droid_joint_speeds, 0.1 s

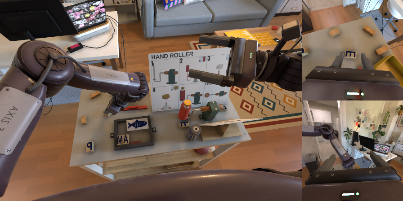R joints -11 42 40 139 -62 25 -118, 406 -174 450, 48 87 -7, 87 -47 13, 110. L joints 90 -7 -138 69 -75 -7 55, 537 145 61, 27 56 -78, 90 -44 0, 54. Torso joints 844. Base. Head -8 56. Camera 126 -12 693, 55 -8 -83, -14 -99 0

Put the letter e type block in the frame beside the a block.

[0.01, 0.00, -0.01, 0.00, 0.00, -0.01, 0.00, 0.00, -0.09, 0.06, -0.09, 0.04, 0.12, -0.12, -0.04, 0.48, 0.000, 0.000, 0.000, 0.00, 0.00, 0.00]
